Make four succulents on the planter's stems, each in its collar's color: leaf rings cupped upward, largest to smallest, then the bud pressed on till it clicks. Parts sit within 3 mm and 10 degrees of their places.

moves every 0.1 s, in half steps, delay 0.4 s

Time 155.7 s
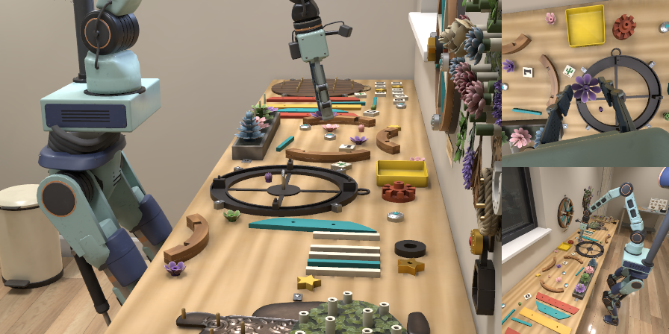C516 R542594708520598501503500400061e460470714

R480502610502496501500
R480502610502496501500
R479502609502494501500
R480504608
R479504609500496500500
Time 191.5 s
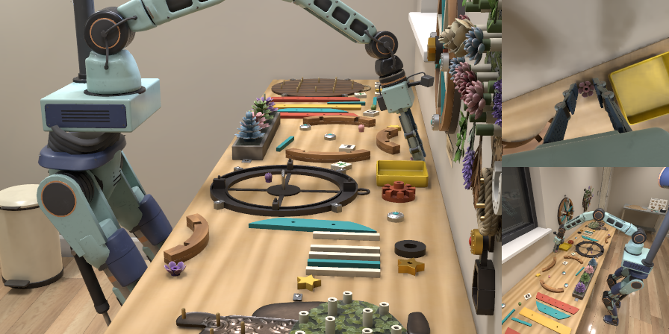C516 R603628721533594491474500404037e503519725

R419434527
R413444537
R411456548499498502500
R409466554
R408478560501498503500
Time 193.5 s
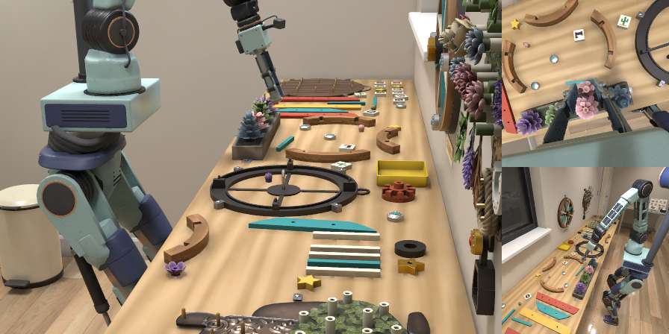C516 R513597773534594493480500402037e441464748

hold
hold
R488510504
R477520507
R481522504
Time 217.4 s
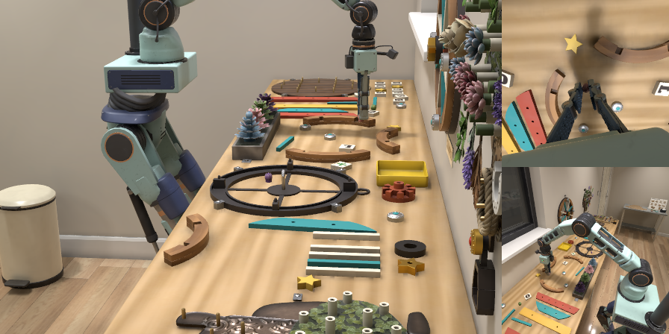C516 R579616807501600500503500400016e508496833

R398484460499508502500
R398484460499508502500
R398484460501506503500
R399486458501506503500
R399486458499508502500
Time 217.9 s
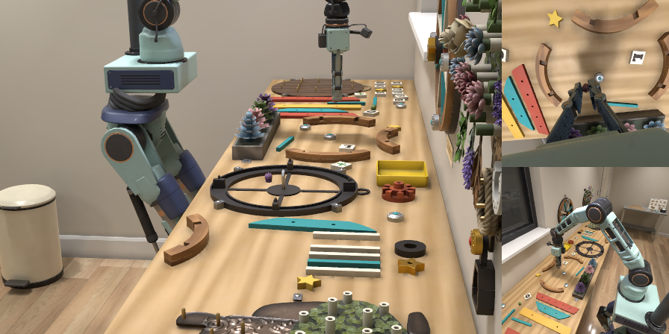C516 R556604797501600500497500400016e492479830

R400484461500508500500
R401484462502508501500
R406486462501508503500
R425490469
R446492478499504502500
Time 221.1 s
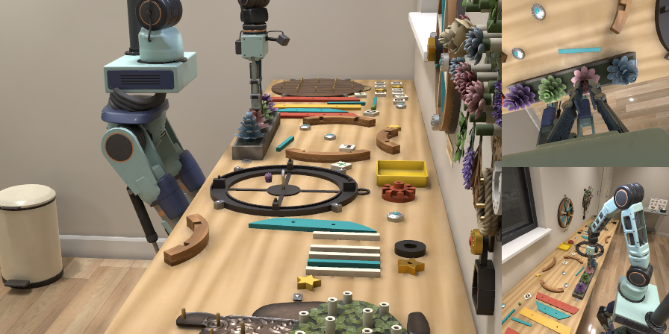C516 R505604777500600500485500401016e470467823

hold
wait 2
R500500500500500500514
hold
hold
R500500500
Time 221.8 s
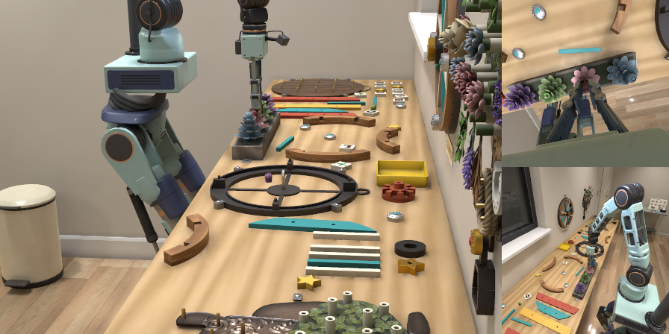C516 R505604777501600500485500401016e469467823

hold
hold
R502476497
R506452487
R514448455
R521462421
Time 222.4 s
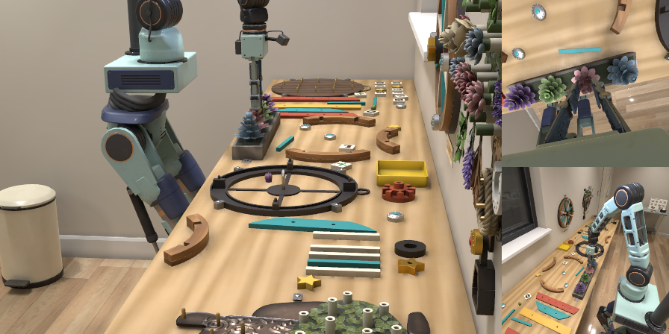C516 R505604777501600500485500401030e469467823

R528480399502498501500
R529494398
R530500396
R530500392
R528502392
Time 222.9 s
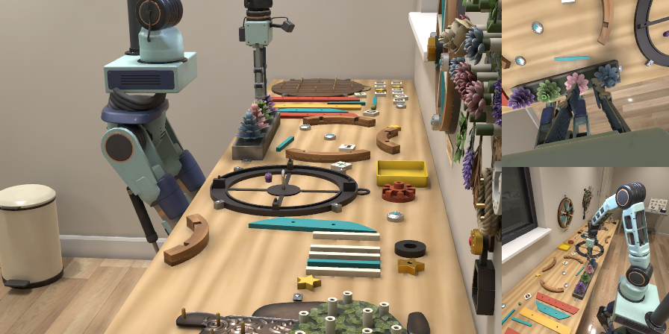C516 R509594762500600500485500401030e470469819

R525502396498498499500
R519504394
R514510391
R504516392
R493520394
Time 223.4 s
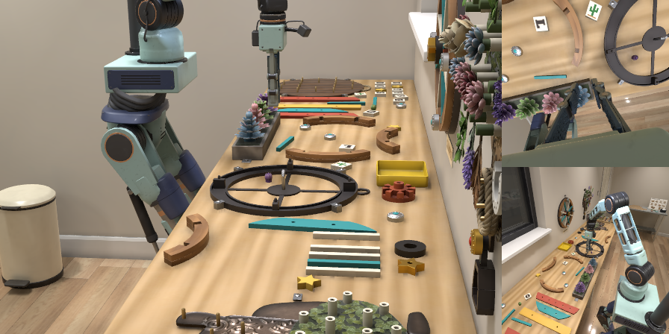C516 R517594734500600501486501401030e481482802

R477532401498498499500
R468546412
R470568434
R478586456
R489584476
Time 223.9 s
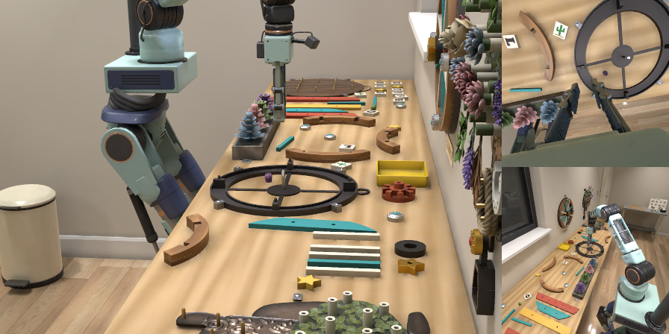C516 R516599706499600501487501401030e483501781

R496566491
R501534498
R500510500498500499500
hold
R500498500
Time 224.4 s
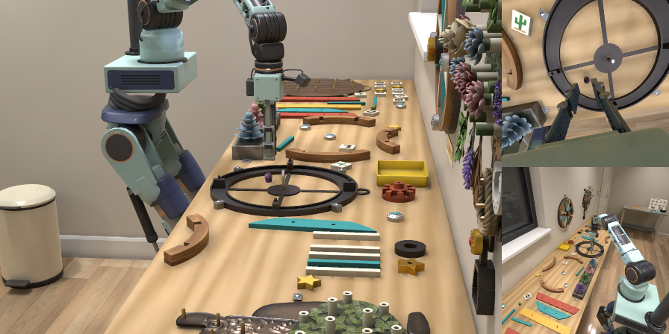C516 R511619695500600501488501401030e481517771

R502504501
R500518500
R500532500
R500536500e509522496
R501532498
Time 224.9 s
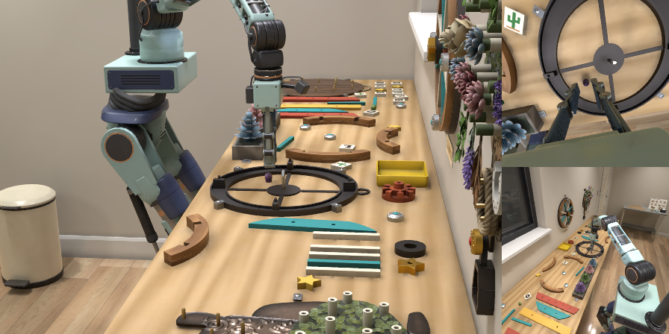C516 R512620695500600500488500401030e481517771

R500522500
R498512499
hold
hold
R500500500500500500479
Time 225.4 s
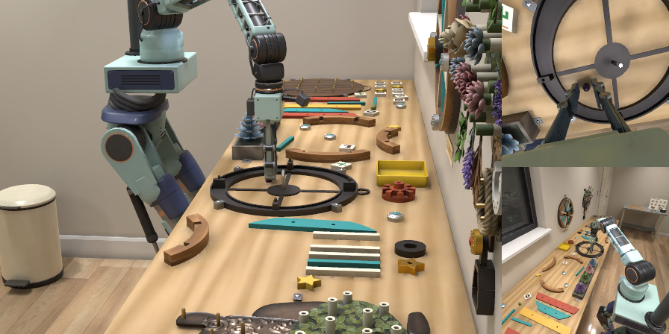C516 R512628695500600500488500401030e483522770

hold
hold
hold
hold
hold
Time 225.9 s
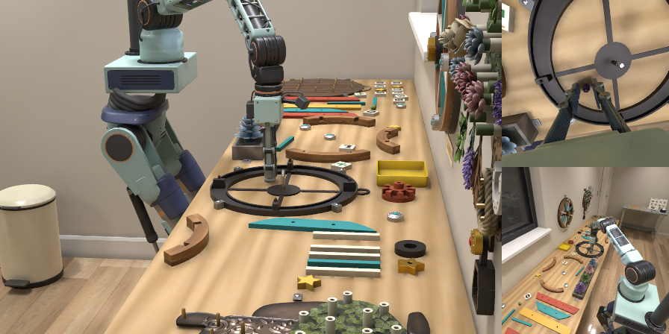C516 R512629695500600500488500401019e483522770

hold
R500500500500500500504
hold
hold
hold
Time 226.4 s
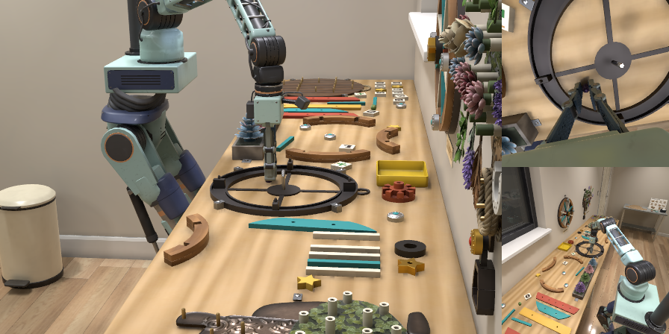C516 R512629695500600500488500401016e483522770

hold
R500472500
R501444503
R501418517
R501410536
R502422565500504500500
R504444592502508501500
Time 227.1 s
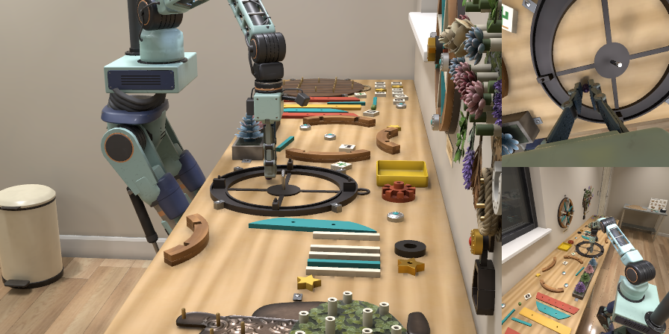C516 R512623695501600500488500401016e482518771

R504466606502510501500
R504478614502512501500
R504486614503512502500
R505486612503510502500e502446577
R504486611502510501500
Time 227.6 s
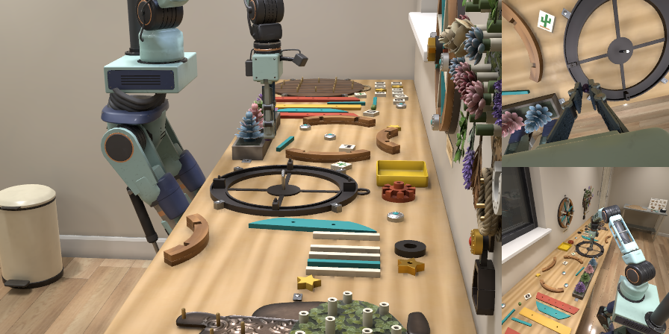C516 R512605714501600499483499401016e482494787

R504486614502512501500
R504486614502512501500
R504486611502510501500
R503486613502510501500
R504486614502512501500
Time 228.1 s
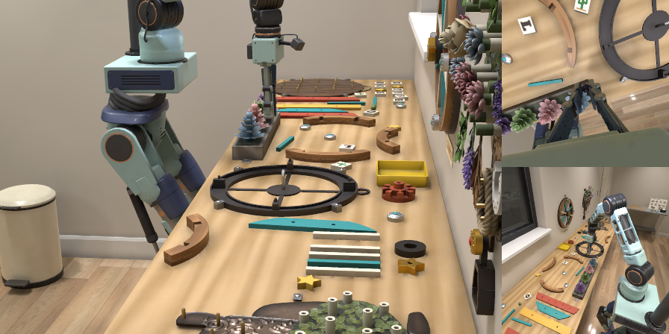C516 R513601748501600499471500404016e480478808

R505486612502512501500
R504486611502512501500
R503484613502512501500
R504484614502510501500
R505488612502510501500
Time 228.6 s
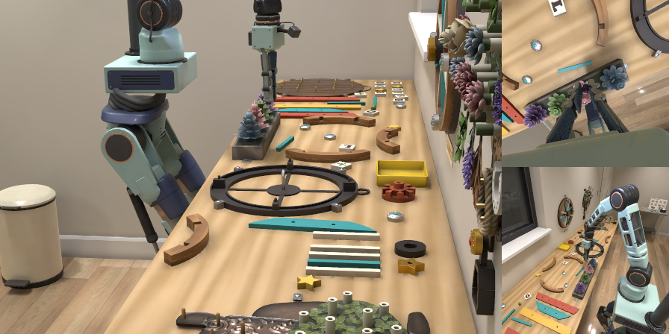C516 R514597776501600499462500408016e472468826

R504492611502510501500
R504500611
R502510605
R502514584
R503512556
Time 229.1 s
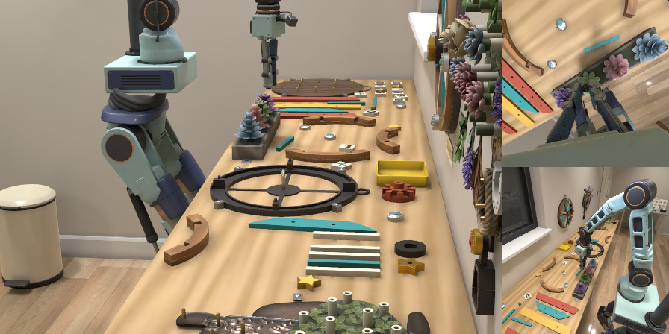C516 R515594806500600499453499412016e460462838

R501506529
hold
hold
R501500498
hold
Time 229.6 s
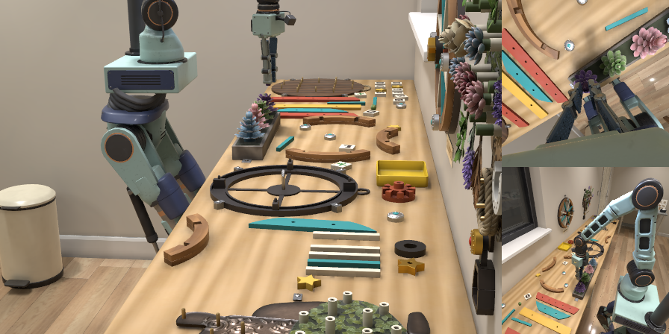C516 R515596826500600500452500412016e458462842

hold
R490512505
R480524509
R484524507
R494518501
R498514499
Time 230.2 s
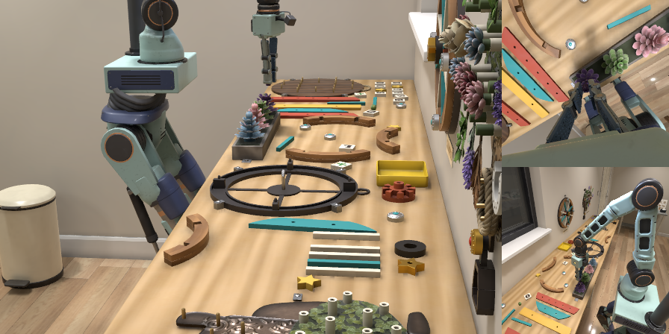C516 R515597826500600500452500412016e458462842

R500512500
R500512500
R500512500
hold
hold
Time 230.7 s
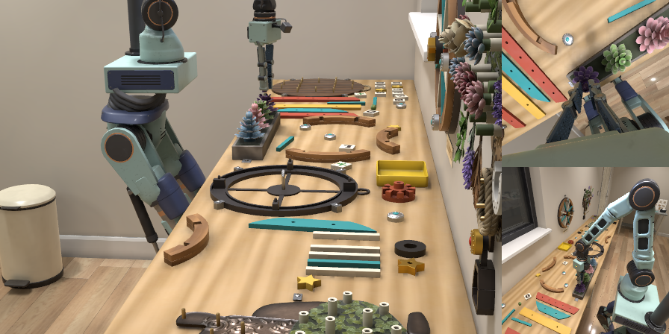C516 R512602827500600500452500412016e461462842

hold
R500504500
R500510500
R500512500
R502512501
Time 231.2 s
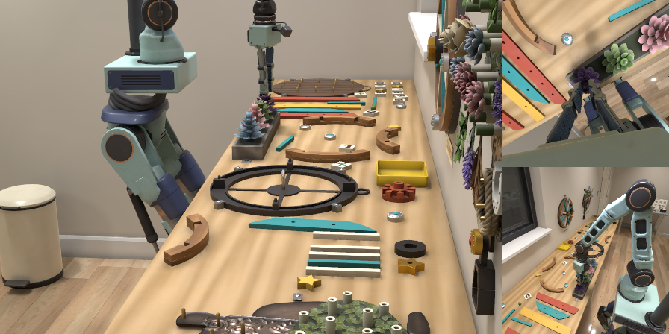C516 R512604827500600500452500412016e462463842

hold
hold
R502506501
R502500501
R502498501
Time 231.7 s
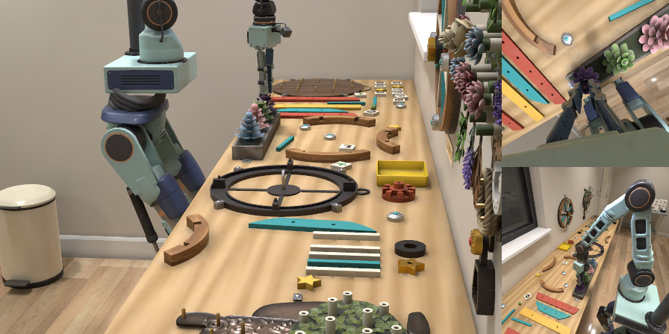C516 R512605827500600500452500412016e464463842

hold
hold
R502498501500500500514
hold
hold
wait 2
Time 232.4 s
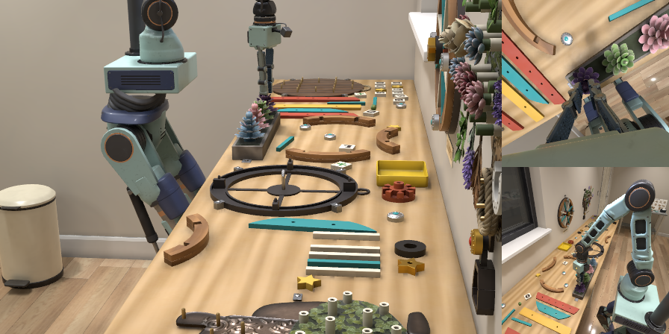C516 R512605827500600500452500412016e463463842

hold
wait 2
R503474502
R515450507
R547448520
R580462534500500500500
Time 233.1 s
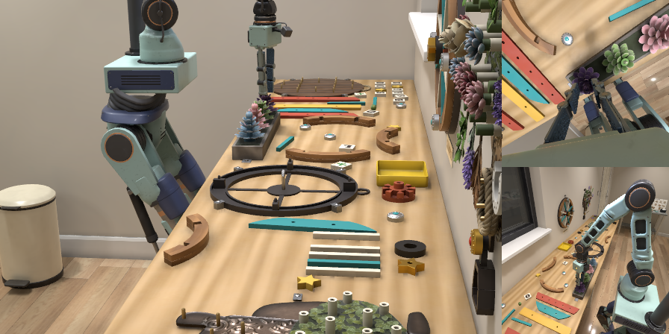C516 R512604827500600500452500412030e463463842

R601478547500498500500
R601490547e566524530
R604494549500498500500
R604498549500496500500
R602498548501496498500
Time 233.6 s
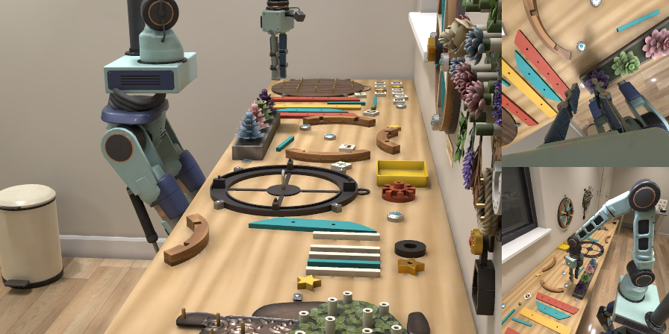C516 R527594834500600500453500412030e464463845

R601498549
R600498551501498498500
R600498551
R601498554501498498500
R601498557501496498500
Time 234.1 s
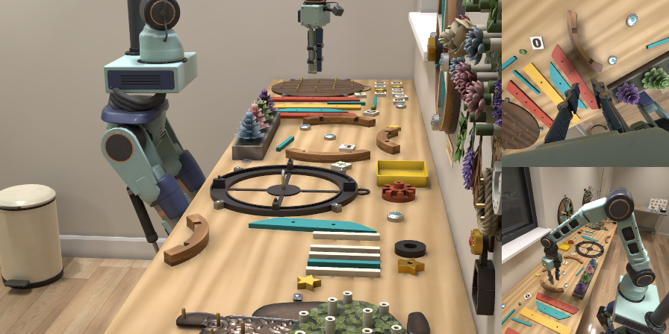C516 R555592847499600500455500411030e483473853

R600502558
R597510556500498496500
R589536551500498496500
R574562544
R552588530501498498500
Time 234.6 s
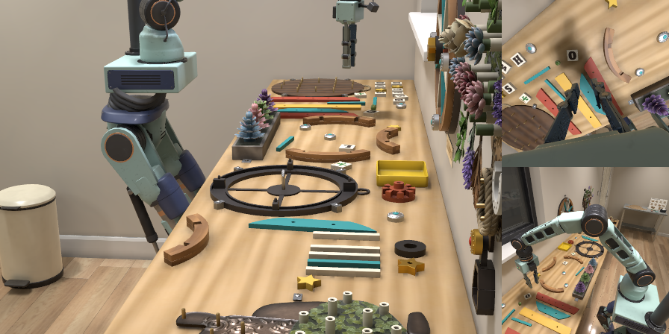C516 R582592862499600500457499410030e501490859

R533602519
R519592507
R509572501
R503536499
R500512500
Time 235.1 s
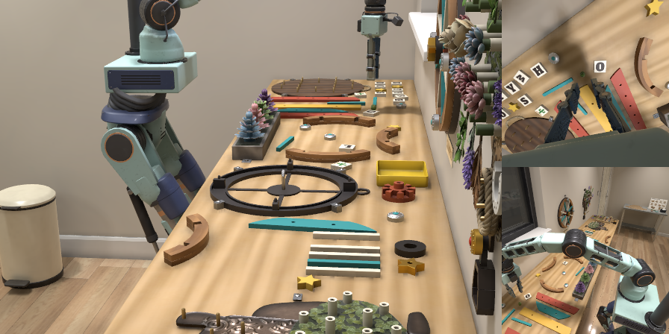C516 R599610873499600500459499409030e516514863

hold
hold
R500516500
R499534502
R499540502
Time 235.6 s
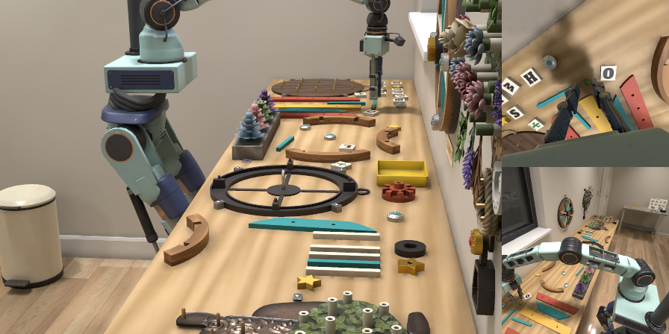C516 R600620873500600500459500409030e518520863

R500532500
R500522500
R500510500
R500502500
hold
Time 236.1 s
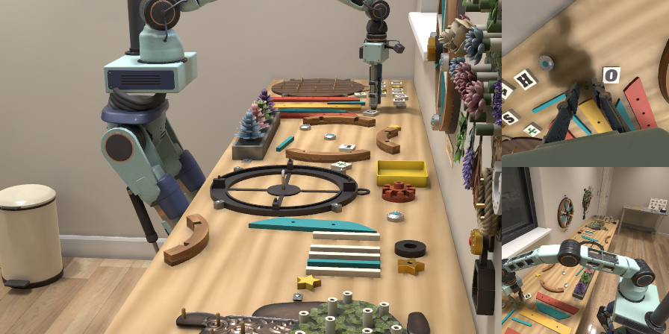C516 R600627873500600500459500409030e519524863

hold
R500500500500500500480
hold
hold
hold
hold
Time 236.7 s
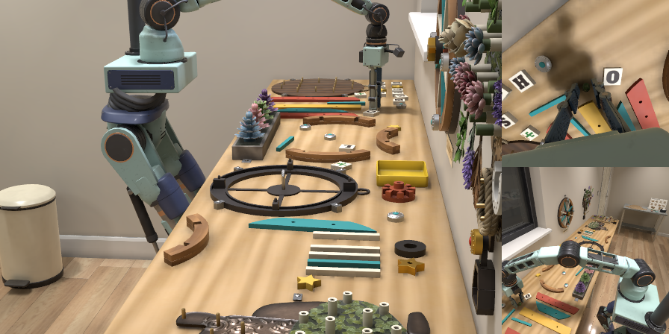C516 R600629873500600500459500409028e519524863

hold
R500500500500500500494
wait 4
R489480503
R473456505
R457430504
R443420500
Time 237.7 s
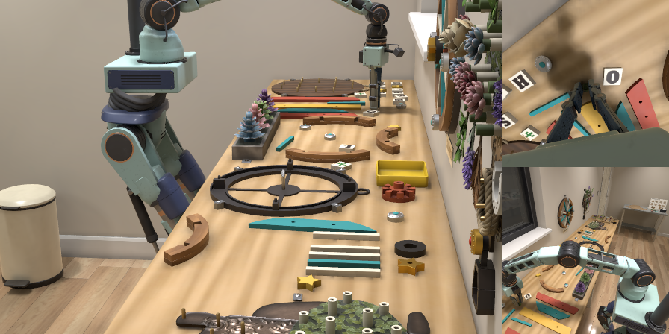C516 R600629873500600500459500409016e519524863

R432428484499498502500
R425442465499494502500e444410491
R421458446501490503500e443418481
R418470435501488503500e448428470
R420482428499488502500
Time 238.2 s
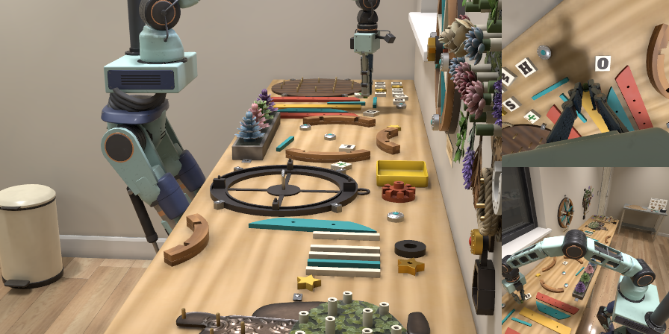C516 R590614874501600500459501409016e509502864

R421488429499486502500
R422488425499486502500
R424488426499486502500
R423490428499486502500
R423490428499488502500
